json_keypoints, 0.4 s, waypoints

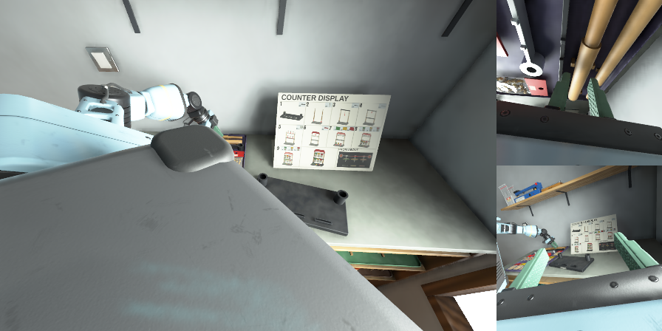R 362 -366 293, 40 90 18, 91 -40 -1, 101. L 410 659 46, 40 -24 -89, 68 72 11, 28. Base. Head 50 47. Camera 86 61 576, 43 52 -74, 77 -64 0
{"right": {"points": [314.0, -473.6, 271.3, 306.4, -341.4, 293.8, 417.1, -390.3, 293.1]}, "left": {"points": [362.6, 686.8, 152.3, 426.9, 676.1, 48.6, 394.0, 641.0, 43.2]}, "base": [0.0, 0.0, 0.000], "head": [0.874, 0.827]}

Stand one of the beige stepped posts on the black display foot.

{"left": {"points": [379.0, 675.0, 137.7, 445.2, 663.9, 35.3, 412.4, 628.7, 29.4]}, "head": [0.872, 0.827]}
